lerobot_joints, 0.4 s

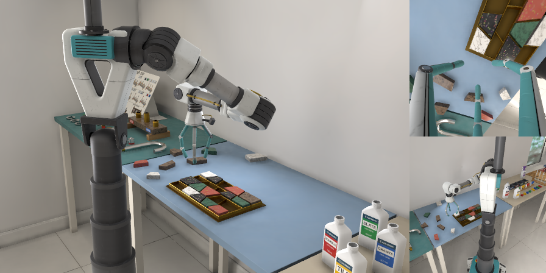R joints 30 52 -58 130 51 -96 -67, 396 -205 84, 0 0 -100, -68 73 0, 79, tips 0 -46 199, 40 23 199, -39 23 199. Torso joints 490. Base. Camera -1282 -682 752, 92 24 -31, 25 -97 0
{"j1.pos": 29.6, "j2.pos": 51.6, "j3.pos": -58.3, "j4.pos": 129.7, "j5.pos": 51.0, "j6.pos": -96.0, "j7.pos": -67.4, "grip.pos": 45, "thumb_x.pos": 0.0, "thumb_y.pos": -45.5, "thumb_z.pos": 199.2, "index_x.pos": 40.0, "index_y.pos": 23.2, "index_z.pos": 199.3, "middle_x.pos": -39.5, "middle_y.pos": 23.1, "middle_z.pos": 199.3, "t1.pos": 489.8, "forward.pos": 0.0, "left.pos": 0.0, "turn_left.pos": 0.0}

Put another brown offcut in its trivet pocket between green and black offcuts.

{"j1.pos": 31.1, "j2.pos": 42.8, "j3.pos": -58.8, "j4.pos": 126.3, "j5.pos": 48.9, "j6.pos": -101.0, "j7.pos": -53.3, "grip.pos": 43, "thumb_x.pos": 0.0, "thumb_y.pos": -44.1, "thumb_z.pos": 199.2, "index_x.pos": 37.5, "index_y.pos": 21.9, "index_z.pos": 199.3, "middle_x.pos": -38.3, "middle_y.pos": 22.0, "middle_z.pos": 199.3, "t1.pos": 489.8, "forward.pos": 0.0, "left.pos": -0.3, "turn_left.pos": 0.0}
